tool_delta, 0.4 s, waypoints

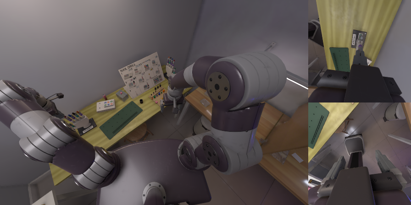R 97 564 322, 0 100 0, 99 0 14, 94. L -587 639 309, -2 100 3, -62 -3 78, 1. Base. Camera 1679, 0 84 54, 100 0 0

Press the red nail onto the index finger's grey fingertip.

R499501500500500500500 L500500504500500500499 B500500499
